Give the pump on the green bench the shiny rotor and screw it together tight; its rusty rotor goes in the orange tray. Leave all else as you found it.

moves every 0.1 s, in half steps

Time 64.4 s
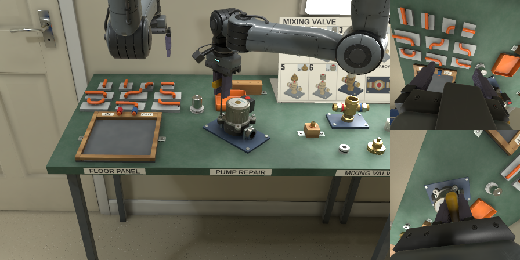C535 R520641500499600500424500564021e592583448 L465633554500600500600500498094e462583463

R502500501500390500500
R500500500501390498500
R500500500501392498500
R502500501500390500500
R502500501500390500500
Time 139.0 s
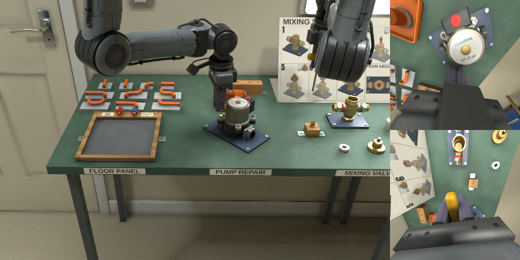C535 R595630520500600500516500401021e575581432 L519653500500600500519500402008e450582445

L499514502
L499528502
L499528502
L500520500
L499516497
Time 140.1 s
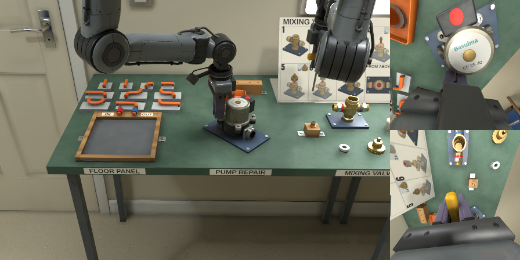C535 R595630520500600500516500401021e575581432 L518660500500600500519500402008e449582449

L500508500
L500508500
L500506500
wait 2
L500504500500500500510
L500504500500500500508
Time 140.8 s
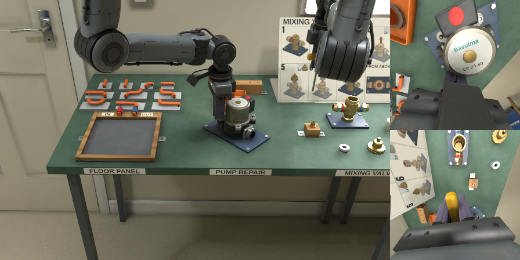C535 R595630520500600500516500401021e575581432 L518661500500600500519500402008e449582449

hold
hold
hold
L500500500
L500492500
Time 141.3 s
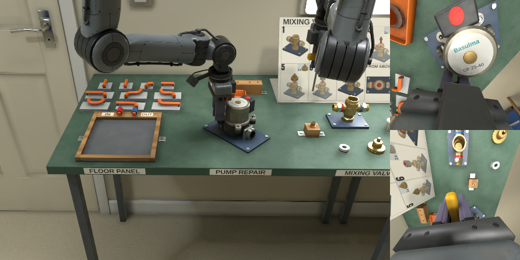C535 R595630520500600500516500401021e575581432 L518661500500600500519500402016e449582450

L500474500
L500460500
L497452501
L484456505
L467470510
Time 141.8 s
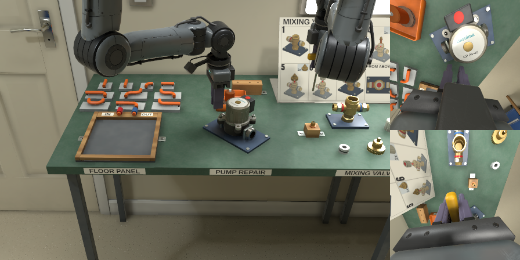C535 R595630520500600500516500401021e575581432 L516650500500600500519500402016e450582443

R490500497500488500500 L448480515
R477502492500464500500 L431482522
R459506482500438500500 L418480526
R444508477500416500500 L407478529
R437508473500402500500 L401478531
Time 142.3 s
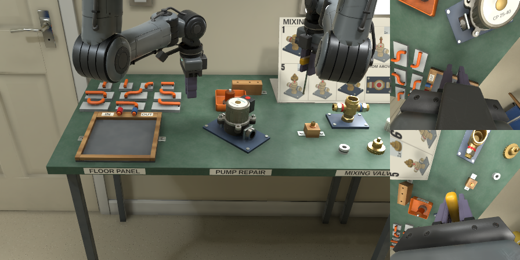C535 R585631516500600501564500423021e574580429 L495645507500600500519500402016e453581432

R435508474500398500500 L400476532
R433508473500398500500 L401476531
R433510473500398500500 L407478529
R435510474499398502500 L419482524
R435508474499398502500 L436484522
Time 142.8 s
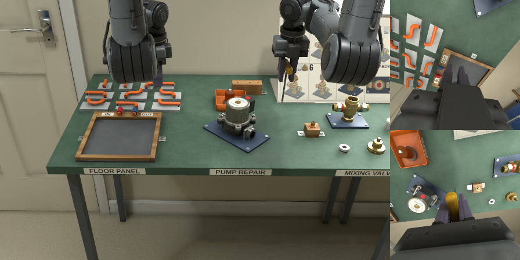C535 R567634508500600501599500511021e576579424 L470639514500600500519500402016e469580428

R433508473499398502500 L455488516
R435510474500398500500 L476494510
R436510475500400500500 L488496505
R440510476499406502500
R449512481499418502500
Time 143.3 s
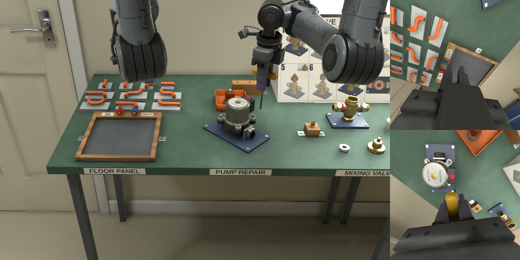C535 R549636501499600501549500587021e578580425 L465638516500600500519500402016e473580430

R463518489500434500500
R481518494500456500500
hold
R498502499
R498500499500500500500
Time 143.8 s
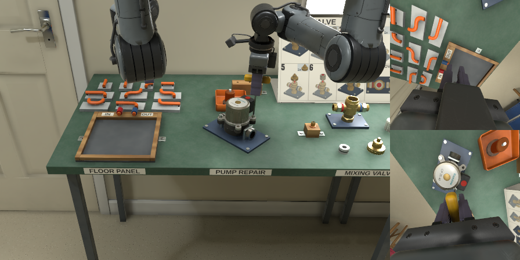C535 R545639500499600500524500597021e580581429 L465638516500600500519500402016e472580430

hold
hold
R502502501
R500504500
R500506500
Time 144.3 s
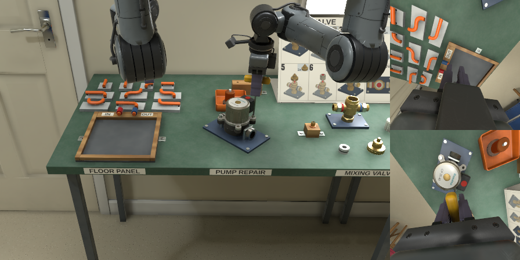C535 R545640500499600500524500597021e581581430 L465638516500600500519500402016e472580430

R499506502500504500500
R500504500500516500500
R500502500500528500500
R502502501500530500500
R500502500500528500500
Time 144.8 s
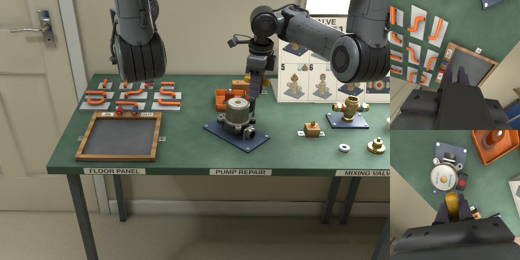C535 R545641500499600500543500590021e584581430 L465638516500600500519500402016e472580430

R500502500500516500500
R500502500500506500500
hold
hold
R500500500500530500500
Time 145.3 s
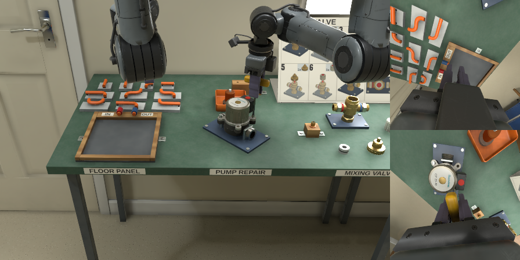C535 R545641500499600500550500587021e586581430 L465638516500600500519500402016e472580430

R500500500500562500500
R500500500500586500500
R500500500500604500500
R500500500500610500500
R500500500500610500500
